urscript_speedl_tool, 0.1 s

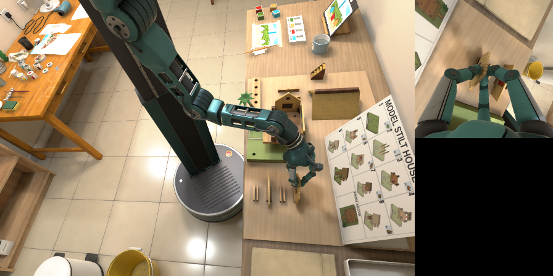R 142 847 312, -4 86 -50, -99 1 10, 3, tips 0 -13 153, 7 4 151, -7 4 150. Base. Camera 975, -17 83 53, 98 20 0

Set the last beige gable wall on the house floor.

speedl(in_tool([0.014, 0.005, -0.193, 0.32, 0.06, -0.64]), a=5)
rq_move(255)
set_thumb([0.000, 0.000, 0.000])
set_index([0.000, 0.000, 0.000])
set_middle([0.000, 0.000, 0.000])
set_base([0.000, 0.000, 0.00])
